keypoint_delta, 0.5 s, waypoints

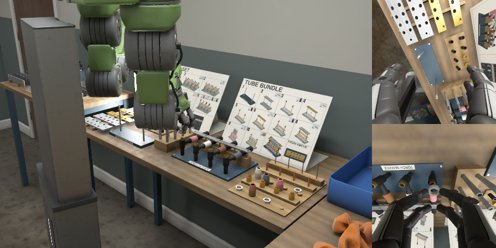R -11 550 1416, 21 96 20, -71 1 71, 20, tips 18 -18 147, 18 18 147, -18 13 145, -18 -13 145. L -258 461 1662, 0 100 0, 92 0 40, 126, tips 18 74 147, 18 -74 147, -18 -74 147, -18 74 147. Base. Camera 1529, 0 35 93, 100 0 0

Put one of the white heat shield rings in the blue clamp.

R501503501487500512508499491t500503499i500495499m500500500r500500500 L501499499 B500500500
